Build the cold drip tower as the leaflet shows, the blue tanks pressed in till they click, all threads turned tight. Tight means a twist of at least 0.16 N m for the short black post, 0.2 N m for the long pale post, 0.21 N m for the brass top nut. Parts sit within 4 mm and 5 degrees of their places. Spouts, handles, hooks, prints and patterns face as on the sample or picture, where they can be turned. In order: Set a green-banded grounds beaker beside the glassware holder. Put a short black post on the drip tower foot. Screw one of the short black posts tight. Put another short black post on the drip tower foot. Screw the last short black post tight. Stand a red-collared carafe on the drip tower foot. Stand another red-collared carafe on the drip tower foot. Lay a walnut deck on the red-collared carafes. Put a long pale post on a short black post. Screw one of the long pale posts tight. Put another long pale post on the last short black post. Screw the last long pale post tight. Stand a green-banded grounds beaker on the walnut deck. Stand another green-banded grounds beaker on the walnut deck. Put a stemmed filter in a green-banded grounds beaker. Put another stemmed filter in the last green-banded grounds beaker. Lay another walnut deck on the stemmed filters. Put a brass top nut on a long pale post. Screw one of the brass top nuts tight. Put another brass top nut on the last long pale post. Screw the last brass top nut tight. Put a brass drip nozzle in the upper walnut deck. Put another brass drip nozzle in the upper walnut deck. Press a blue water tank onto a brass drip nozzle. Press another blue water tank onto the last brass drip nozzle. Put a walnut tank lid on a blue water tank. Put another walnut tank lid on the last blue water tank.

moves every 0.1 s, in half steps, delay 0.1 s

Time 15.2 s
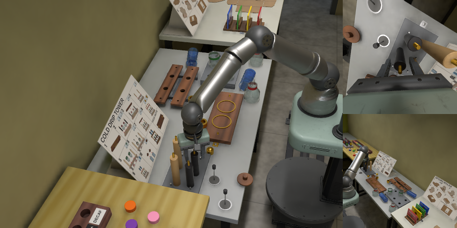C542 R501778490500600500402500480051e565682543

R500500500500500500460
R500500500500500500471
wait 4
R500488500
R500474500
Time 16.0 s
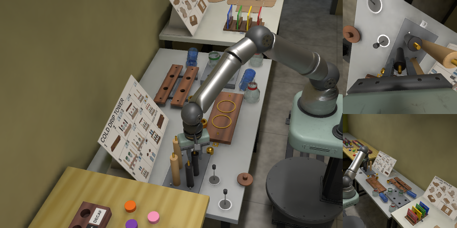C542 R501777490500600500402500480029e565682543

R500458500
R500452500
R502450504
R505452511500496500500
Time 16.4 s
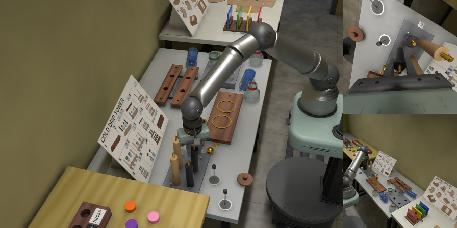C542 R501768490500600500402500480029e568678544

R516462537500490500500
R527472567500486500500
R535480587500482500500
R540486594502480499500
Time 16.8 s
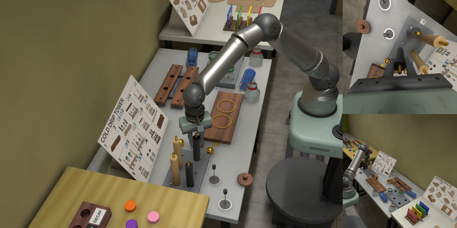C542 R505761501499600500404499472029e575670553

R541490595501480497500
R542490597499482498500
R542492597500482500500
R542492597500482500500
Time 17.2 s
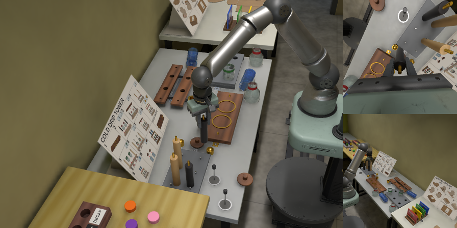C542 R514758522500600500409500458029e587661564

R540492598502482499500
R540492598502482499500
R541492596500482500500
R542492597500482500500
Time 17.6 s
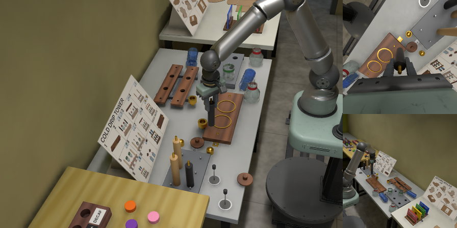C542 R523757544500600500416500445029e600654571

R542492597502482499500
R539494596501482497500
R540494598499482498500
R543492599500482500500
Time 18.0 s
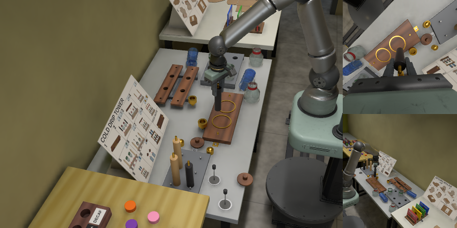C542 R532755565500600500424500434029e612651573

R542494597500480500500
R541496596502480499500
R542498597502482499500
R540500594500482500500
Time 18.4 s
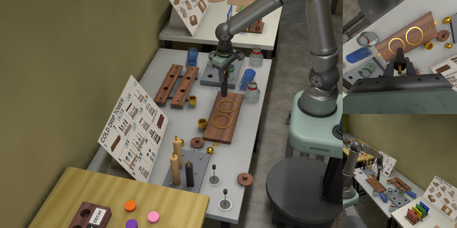C542 R542754587500600500435500424029e619649574

R533508582500482500500
R524516561500484500500
R513522531
R504524509
